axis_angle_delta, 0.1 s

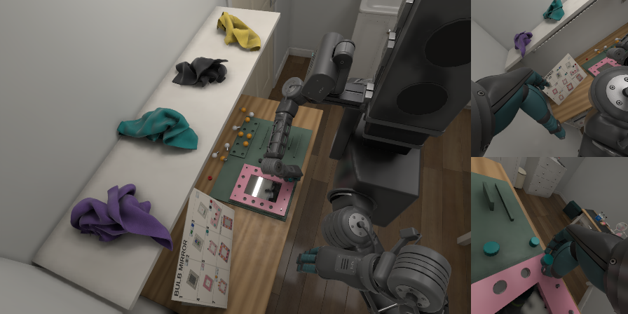R 252 -97 57, 0 0 -100, -80 -60 0, 27, tips 15 26 124, 24 68 125, 6 68 125, -10 40 66. L 72 374 574, 0 0 -100, -100 0 0, 96, tips 15 12 123, 21 -106 124, 4 -106 125, -13 -107 122. Base. Camera 159 537 1250, 28 -47 -84, -93 -36 -11

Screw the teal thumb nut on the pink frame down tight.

right position: 0.0 0.1 0.0; rotation: -0.78 -0.18 -0.60 0.2; gripper: 2.5; thumb: 0.0 0.3 0.0; index: 0.0 -0.2 0.0; middle: 0.0 -0.3 0.0; ring: 0.0 0.0 0.0
left position: 0.0 0.0 0.0
base: 0.0 0.0 0.0
